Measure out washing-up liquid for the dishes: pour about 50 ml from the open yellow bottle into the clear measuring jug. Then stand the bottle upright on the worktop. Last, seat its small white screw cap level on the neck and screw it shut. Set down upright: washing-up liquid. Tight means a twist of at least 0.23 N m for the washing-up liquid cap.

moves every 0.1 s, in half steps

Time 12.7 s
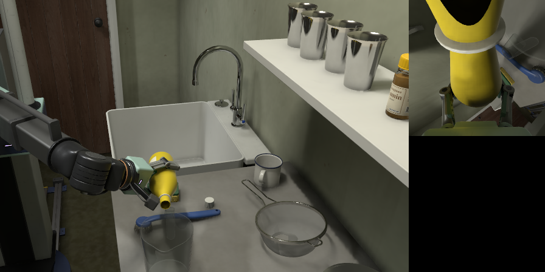C529 R482647458561548562452586481064e429621440

hold
hold
hold
R498492499504500499500
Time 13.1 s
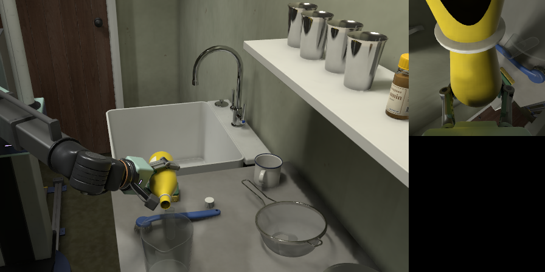C529 R482647458561548563452586481064e429621440

R500490500506500500500
R500490500506500500500
hold
hold
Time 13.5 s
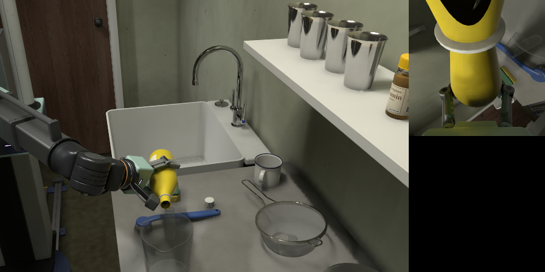C529 R482646458561546564452586484064e429621439

hold
R498498499
hold
R498496499502500501500
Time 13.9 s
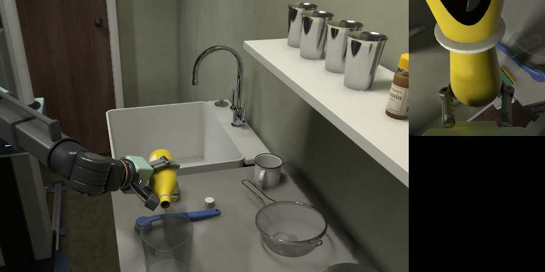C529 R482646458561546564452586484064e429621439

R499492502506500502500
R499490502
hold
R498496499503500499500
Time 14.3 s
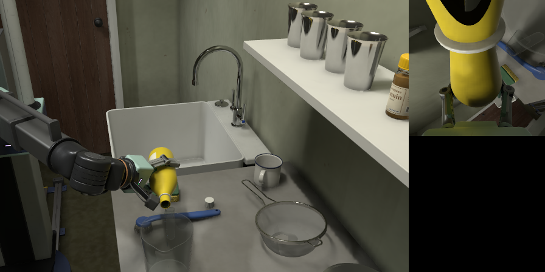C529 R482645458561545565451586486064e429620439

hold
hold
R500498500
hold
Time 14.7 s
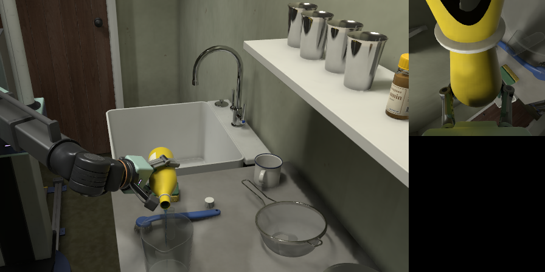C529 R481645458561545565452586486064e429621439

hold
R500494500502500501500
R500492500506500502500
R498492499
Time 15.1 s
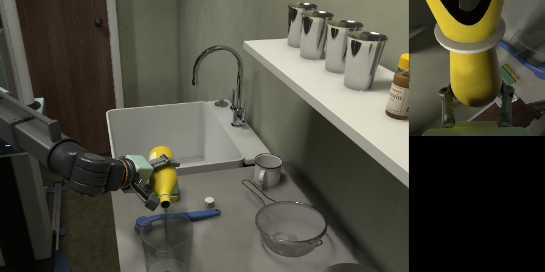C529 R482644458561544566451586488064e429621438

R498494499
hold
hold
hold
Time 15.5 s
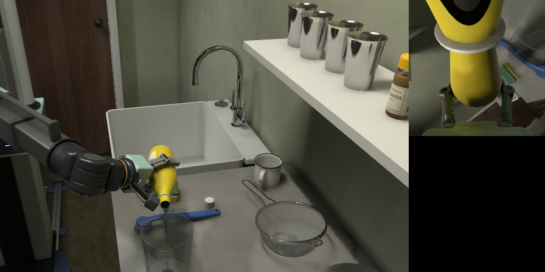C529 R481644458561544566451586489064e429620438

hold
hold
R500496500503500499500
hold
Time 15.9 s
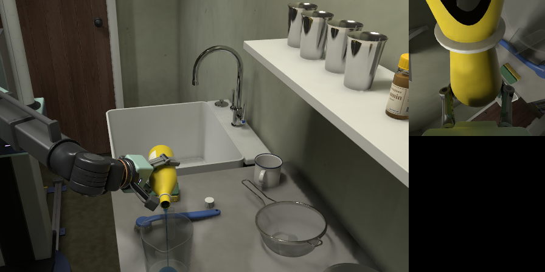C529 R482644458561543567451587489064e429621438

hold
hold
hold
hold
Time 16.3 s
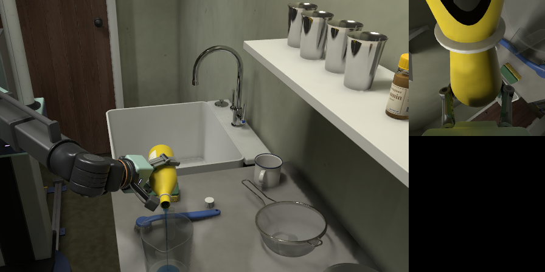C529 R482644458561543567451587489064e429621438

hold
hold
hold
hold
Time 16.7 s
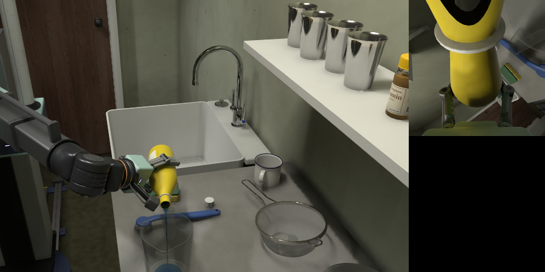C529 R482644458561543567451587489064e429621438

hold
hold
hold
hold
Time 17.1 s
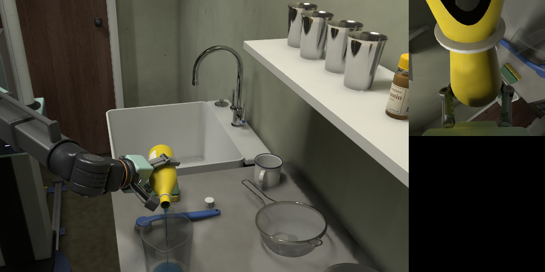C529 R482644458561543567451587489064e429621438

hold
hold
hold
hold
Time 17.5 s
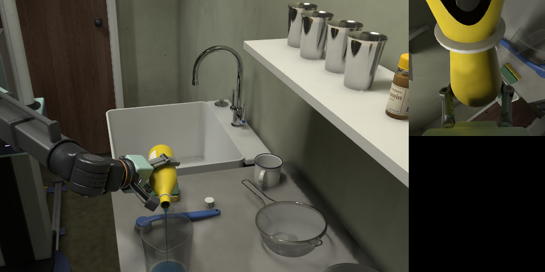C529 R482644458561543567451587489064e429621438

hold
hold
hold
hold
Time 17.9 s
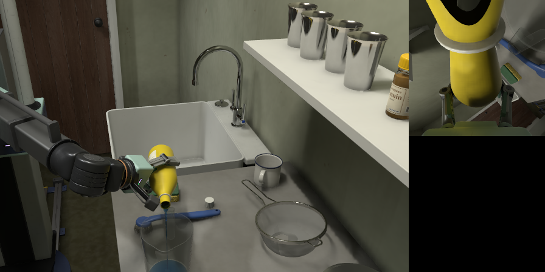C529 R482644458561543567451587489064e429621438

hold
hold
hold
hold
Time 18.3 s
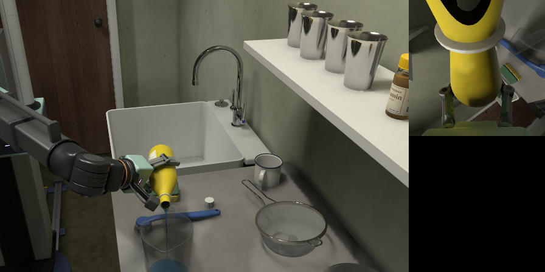C529 R482644458561543567451587489064e429621438

hold
hold
hold
hold
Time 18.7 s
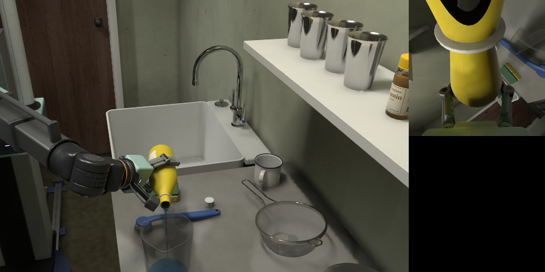C529 R482644458561543567451587489064e429621438

hold
hold
hold
hold
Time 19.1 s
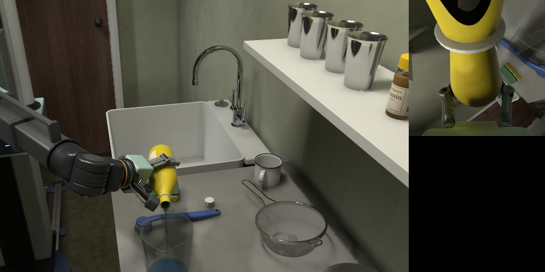C529 R482644458561543567451587489064e429621438

hold
hold
hold
hold
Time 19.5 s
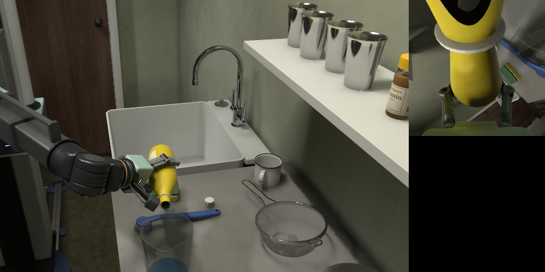C529 R482644458561543567451587489064e429621438

hold
hold
hold
R500500500497500501500
